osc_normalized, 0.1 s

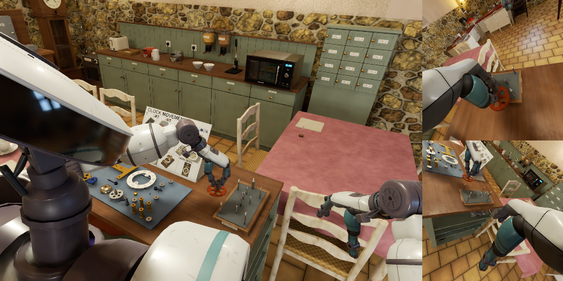R 495 -455 251, -1 -1 -100, 87 50 -1, 119, tips 21 -14 152, 30 130 154, 6 130 155. L 690 -38 162, 0 -2 -100, -31 95 -2, 1, tips 21 -47 153, 34 -70 155, 9 -67 154. Base. Camera -108 -245 837, 83 25 -50, 30 -95 3

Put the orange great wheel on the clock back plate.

[0.000, 0.000, 0.000, 0.000, 0.000, 0.000, -1.00, 0.000, 0.000, 0.000, 0.000, 0.000, 0.000, 0.000, 0.000, 0.000, -0.019, -0.135, -0.021, -0.007, -0.001, 0.000, 1.00, 0.000, 0.000, 0.000, 0.000, 0.000, 0.000, 0.000, 0.000, 0.000, 0.000, 0.000, 0.000]
